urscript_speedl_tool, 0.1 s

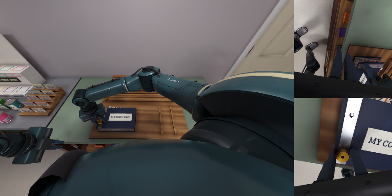R -274 528 282, 1 100 0, 91 -1 42, 34. L -378 457 133, 9 96 27, 0 -27 96, 7. Base. Head -35 49. Camera 610, 0 75 66, 100 0 0

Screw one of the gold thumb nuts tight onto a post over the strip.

speedl(in_tool([-0.007, 0.003, -0.002, 0.02, -0.05, -2.09]), a=5) # right
rq_move(177) # right
speedl(in_tool([0.000, 0.000, 0.000, 0.00, 0.00, 0.00]), a=5) # left
rq_move(235) # left
set_base([0.000, 0.000, 0.00])
set_head([0.00, 0.00])
